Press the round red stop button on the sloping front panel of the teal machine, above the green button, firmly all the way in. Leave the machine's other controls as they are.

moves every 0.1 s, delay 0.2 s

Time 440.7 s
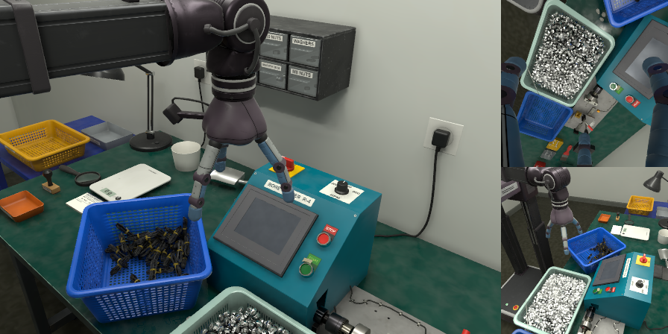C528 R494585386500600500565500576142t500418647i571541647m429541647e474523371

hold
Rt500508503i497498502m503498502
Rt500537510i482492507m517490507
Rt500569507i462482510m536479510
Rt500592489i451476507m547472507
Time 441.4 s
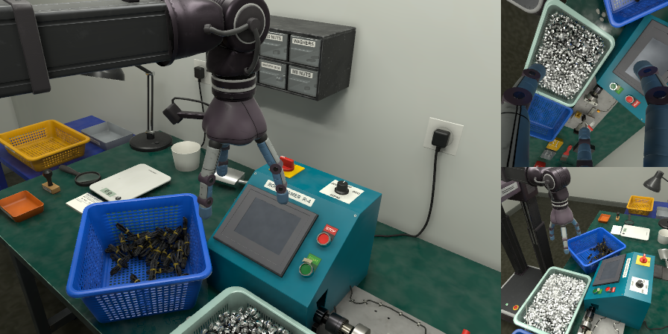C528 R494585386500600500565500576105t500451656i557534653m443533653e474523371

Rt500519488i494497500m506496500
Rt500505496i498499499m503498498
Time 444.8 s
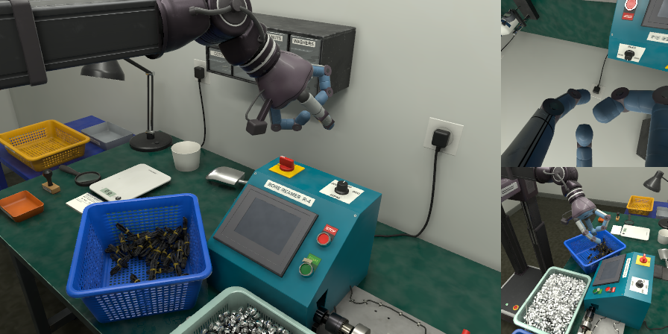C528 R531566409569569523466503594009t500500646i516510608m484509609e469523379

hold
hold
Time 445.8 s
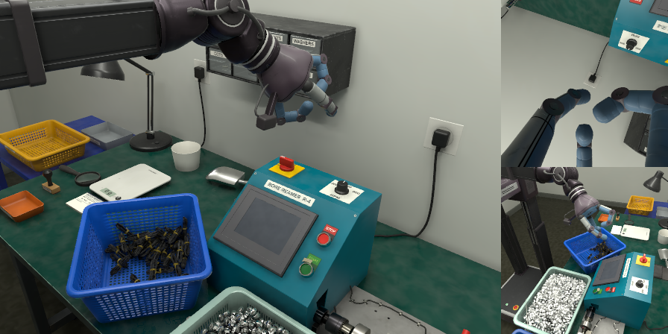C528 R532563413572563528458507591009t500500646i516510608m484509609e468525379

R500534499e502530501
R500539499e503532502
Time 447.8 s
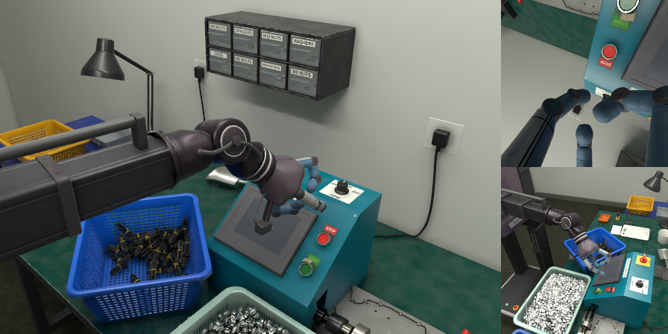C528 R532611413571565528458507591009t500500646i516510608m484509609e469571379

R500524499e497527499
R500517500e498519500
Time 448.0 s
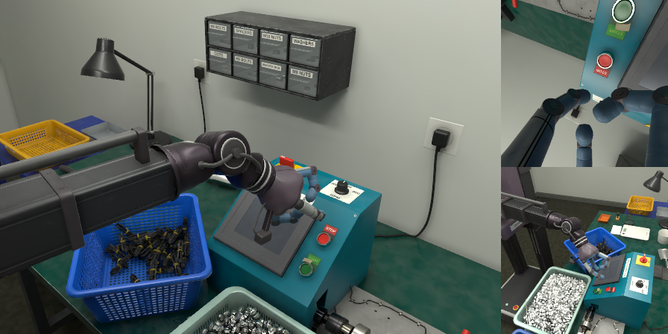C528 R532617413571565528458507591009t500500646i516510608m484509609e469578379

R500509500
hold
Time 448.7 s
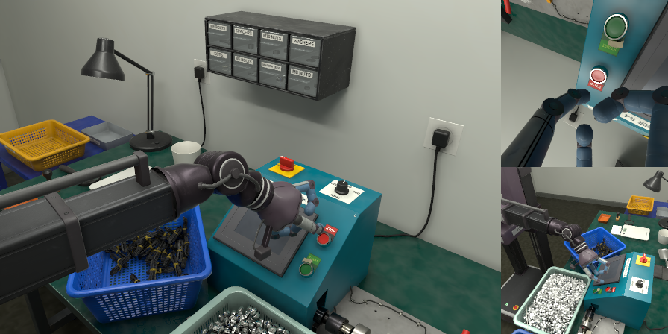C528 R532622413572563528458507591009t500500646i516510608m484509609e469583379

R508517509495500511500
R507517509495500511500
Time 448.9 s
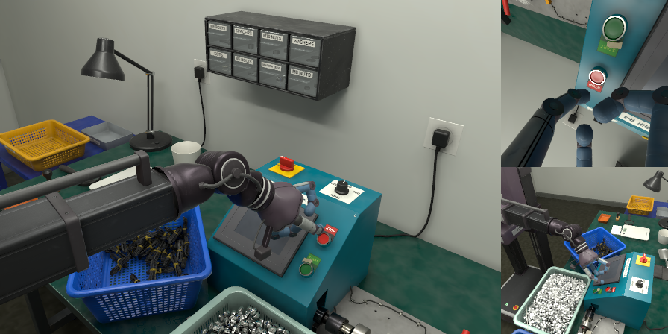C528 R532623413571565528458506591009t500500646i516510608m484509609e469583380

R506515508496500510500
R505511506497500508500
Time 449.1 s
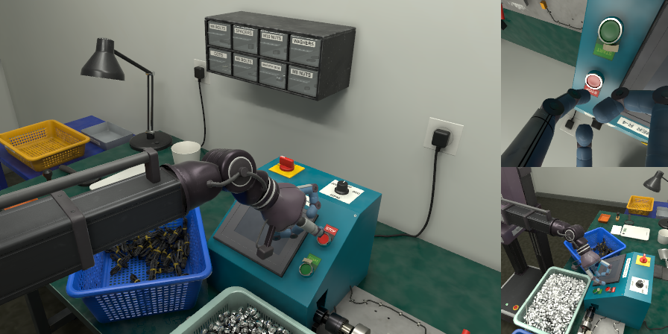C528 R533626414567569527458506591009t500500646i516510608m484509609e472583382

R504509505498500506500
R504507504498500506500
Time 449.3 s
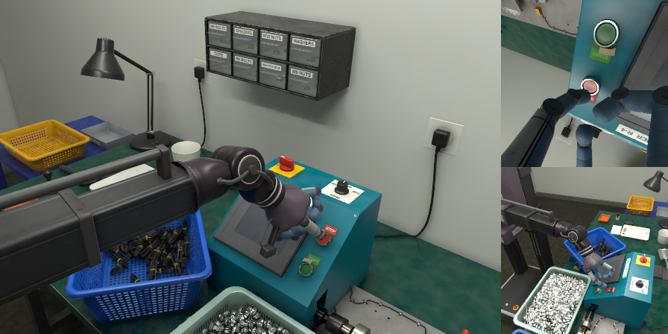C528 R534629416563574524458506590009t500500646i516510608m484509609e477583385

R504507504498500505500
R505506505498500505500
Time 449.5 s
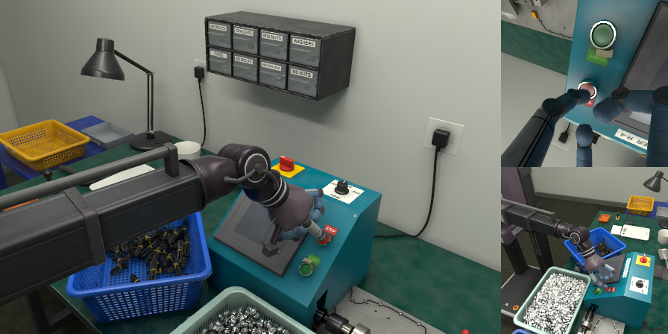C528 R535630416561576524457506590009t500500646i516510608m484509609e478583386

R505506505498500504500
R505505505499500504500
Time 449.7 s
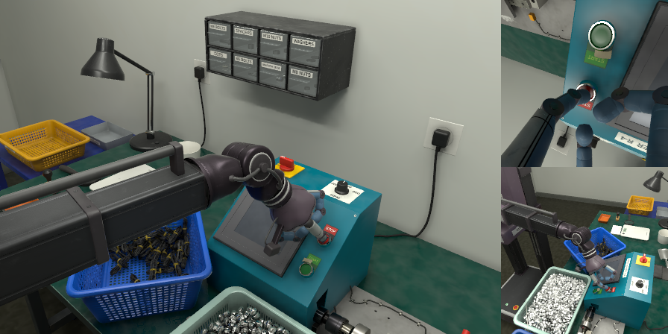C528 R535631417558578523457506590009t500500646i516510608m484509609e480583387

R505504505499500503500
R504504505
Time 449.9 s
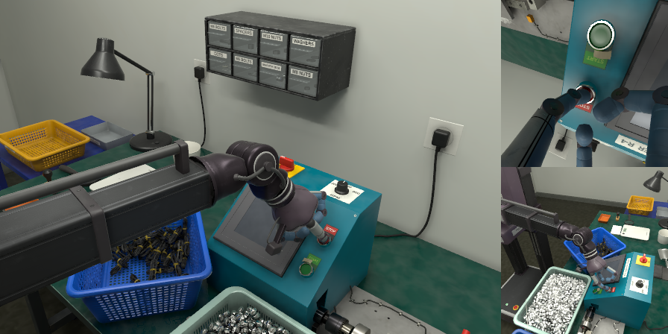C528 R536632418557579522457505590009t500500646i516510608m484509609e481583388

Rt500499502
Rt500499502
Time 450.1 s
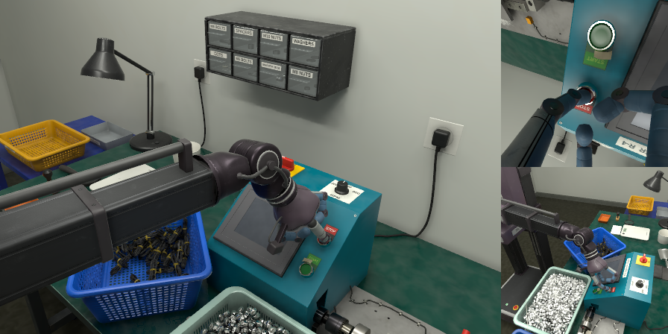C528 R536632417556580522457505590010t500501645i516510608m484509609e483583389

hold
R503503506t500497503
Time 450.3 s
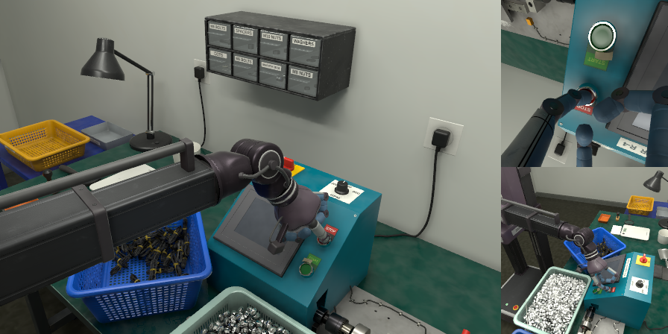C528 R536632417555581521457506590010t500502645i516510608m484509609e483583389

hold
R502503506t500496503
R499499503501500498500t500496503
R495495498503500494500t500496504
R491489492504500490500t500496504
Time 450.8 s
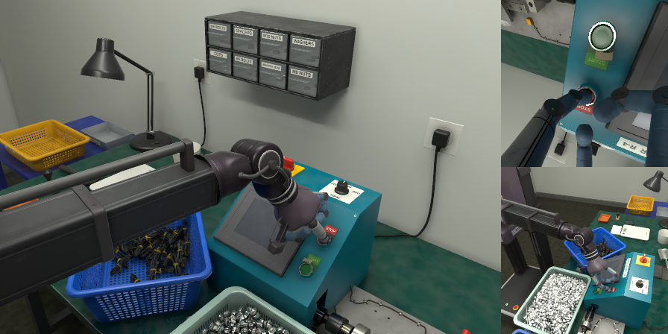C528 R536632417555580521457506590010t500502645i516510608m484509609e483583389

R486483486505500488500
R479479478505500487500t500496502
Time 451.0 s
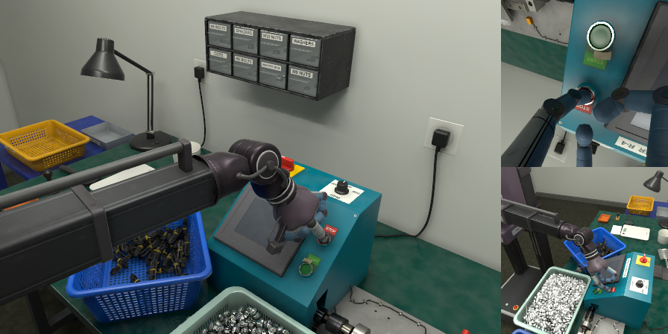C528 R535632418557579522457506590009t500500648i516510608m484509609e480583387

R471479472505500487500t500500499
R462482465505500489500t500502498
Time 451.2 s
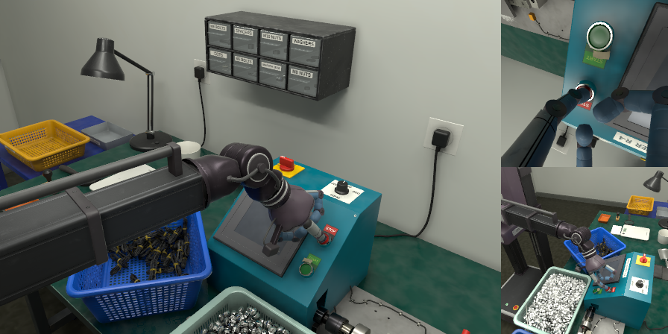C528 R534630416561576524457506590010t500498649i516510608m484509609e477583386

R456486460504500492500t500503497
R454490458503500494500
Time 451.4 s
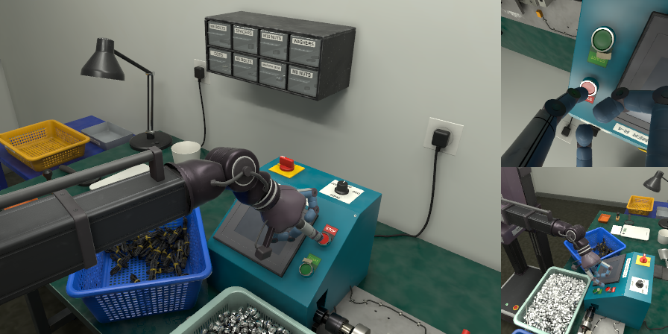C528 R531627413566571526458506590011t500497649i516510608m484509609e471583381

R456494461
R462497468
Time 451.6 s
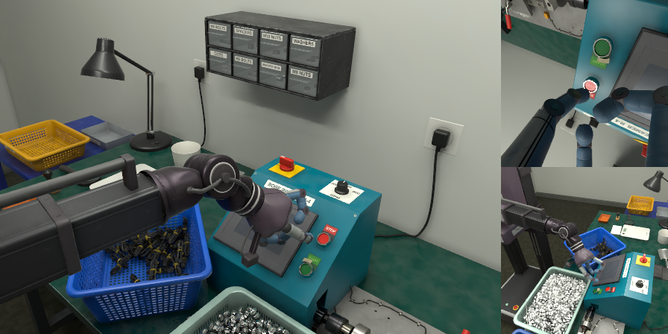C528 R523624406570566527458506591009t500500647i516510608m484509609e459583371

R470499475
R481499485
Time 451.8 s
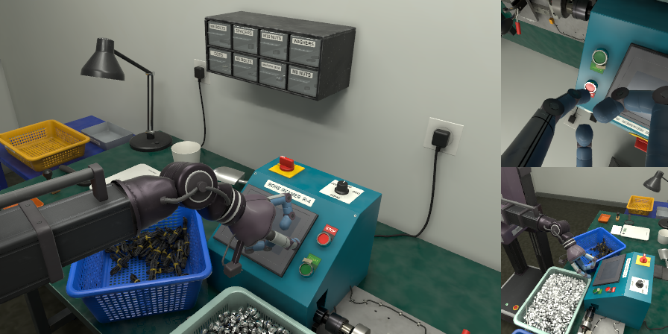C528 R516623400571565528458506591009t500500646i516510608m484509609e452583365

R490500492
hold
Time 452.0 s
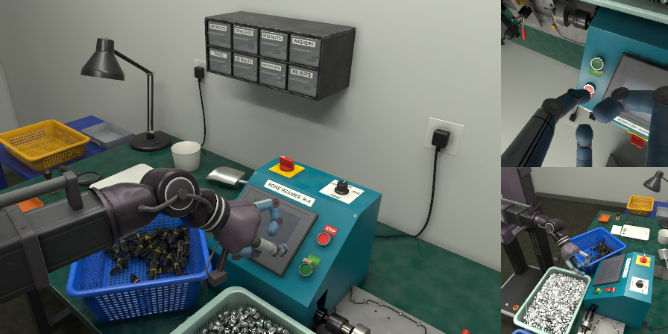C528 R512623396571564528458506591009t500500646i516510608m484509609e448583362

hold
hold
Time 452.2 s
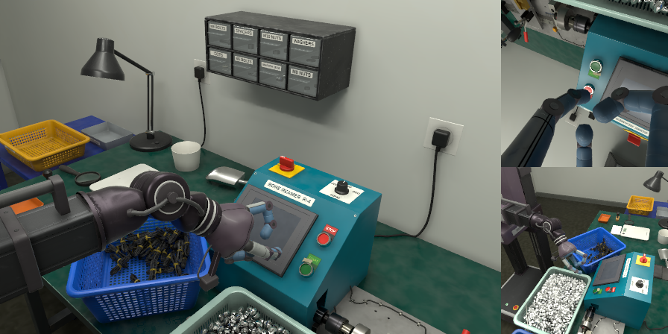C528 R510622395571564528458506591009t500500646i516510608m484509609e447583361

hold
Rt500488505i503502511m497502511
Rt500468509i518510531m483510531
Rt500438505i540523538m460523538
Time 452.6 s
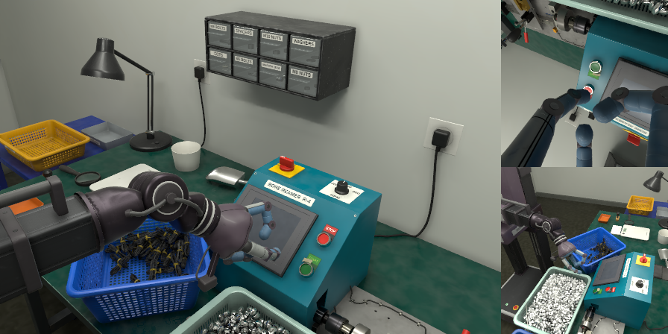C528 R510623395571564528458507591009t500500646i516510608m484509609e447583361

Rt500433497i549528527m451528527
Rt500451493i536521510m464521510
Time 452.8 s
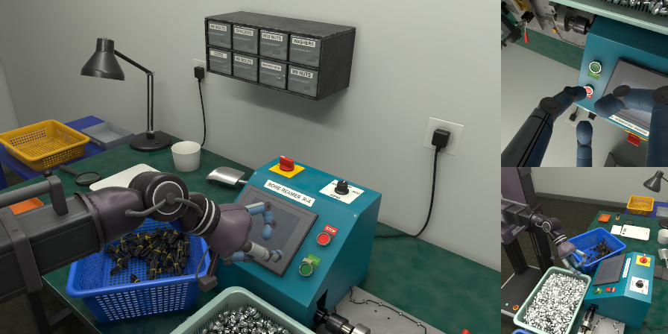C528 R510623395571564528458507591034t500480653i524514629m476514629e447583361

Rt500473492m482511500
Rt500490496i508505498m492505498
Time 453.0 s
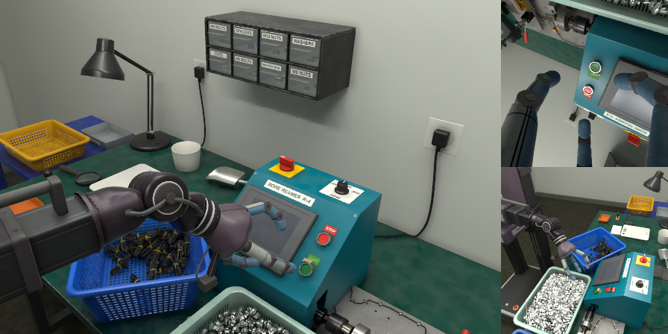C528 R510623395571564528458507591098t500445654i550529647m450529648e447583361

hold
hold
